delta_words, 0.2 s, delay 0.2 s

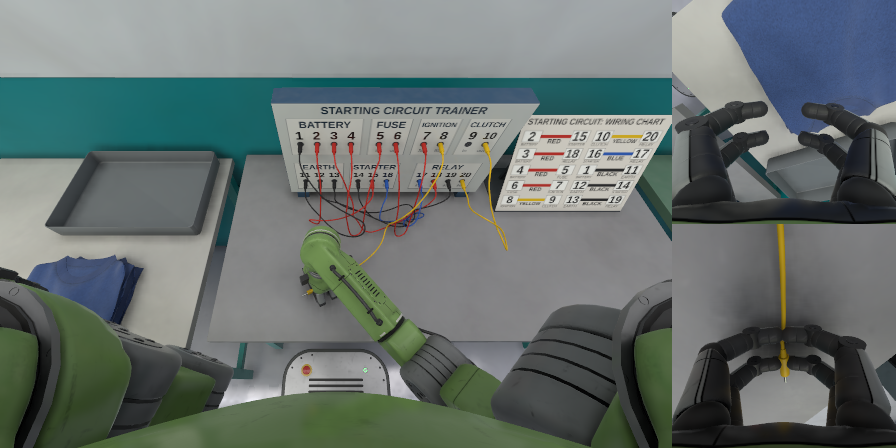R -45 772 233, -6 100 -3, 46 0 -89, 0, tips 18 -7 128, 18 5 128, -18 10 129, -18 -10 129. L -641 620 150, 3 100 7, -90 0 45, 33, tips 18 25 131, 18 -24 131, -18 -24 131, -18 24 131. Base. Head 0 60. Camera 1597, 0 87 50, 100 0 0

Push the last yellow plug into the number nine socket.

R right 22 up 84 away 16 cw 11t500516489i500476482m500472480r500528480 L right 0t500500500i500500500m500500500r500500500 B500500500
